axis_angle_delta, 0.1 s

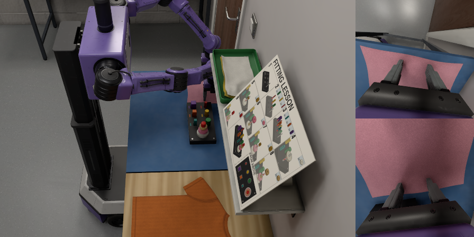R 528 93 15, 0 0 -100, 100 -2 0, 60. L 534 292 16, 0 0 -100, 100 -3 0, 60. Base. Camera 270 -1231 1367, 4 66 -75, 100 -4 2

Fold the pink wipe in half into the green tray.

right position: 0.0 -0.1 -0.2
left position: 0.0 0.0 -0.2
base: 0.0 0.0 0.0
